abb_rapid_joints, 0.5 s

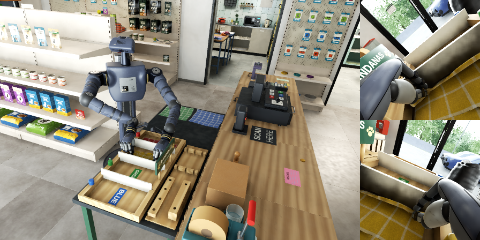R joints 88 14 -117 87 25 -83 137, 670 -71 50, 50 2 -86, 71 -57 40, 0, tips 15 34 125, 19 47 124, 6 45 63, -10 43 56, -22 42 51. L joints 61 16 -56 52 71 -31 -22, 771 61 48, 33 -24 -91, -72 57 -41, 0, tips 14 -38 126, 23 -49 125, 8 -50 126, -10 -43 56, -22 -42 51. Torso joints 637. Base. Camera 1810 -199 929, -82 31 -49, 33 94 5
T_ROB_R: MoveAbsJ [87.7,13.7,-116.9,86.8,25.2,-82.5,136.8], vmax, fine, tool0;
T_ROB_R: g_MoveTo 0.0;
T_ROB_R: Set_thumb [14.7,33.7,124.5];
T_ROB_R: Set_index [18.6,46.6,124.0];
T_ROB_R: Set_middle [6.3,45.0,62.7];
T_ROB_R: Set_ring [-9.8,42.8,55.5];
T_ROB_R: Set_little [-21.9,42.4,50.7];
T_ROB_L: MoveAbsJ [61.1,16.5,-55.8,52.0,71.0,-31.3,-21.6], vmax, fine, tool0;
T_ROB_L: g_MoveTo 0.0;
T_ROB_L: Set_thumb [14.1,-38.5,125.5];
T_ROB_L: Set_index [22.6,-49.4,125.2];
T_ROB_L: Set_middle [8.2,-49.5,126.0];
T_ROB_L: Set_ring [-10.0,-43.0,55.9];
T_ROB_L: Set_little [-21.9,-41.7,50.6];
Set_torso [637.2];
Set_base [0.0,0.0,0.0];

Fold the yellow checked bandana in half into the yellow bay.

T_ROB_R: MoveAbsJ [87.2,13.6,-117.0,86.5,24.8,-82.4,137.0], vmax, fine, tool0;
T_ROB_R: g_MoveTo 0.5;
T_ROB_R: Set_thumb [15.7,44.7,121.5];
T_ROB_R: Set_index [18.6,39.6,121.0];
T_ROB_R: Set_middle [6.3,45.0,63.7];
T_ROB_R: Set_ring [-9.8,42.8,56.5];
T_ROB_R: Set_little [-20.9,41.4,51.7];
T_ROB_L: MoveAbsJ [60.9,16.2,-55.6,51.3,71.5,-31.0,-22.6], vmax, fine, tool0;
T_ROB_L: Set_thumb [17.1,-62.5,115.5];
T_ROB_L: Set_index [20.6,-39.4,121.2];
T_ROB_L: Set_middle [5.2,-39.5,120.0];
T_ROB_L: Set_ring [-10.0,-43.0,56.9];
T_ROB_L: Set_little [-21.4,-41.4,50.8];
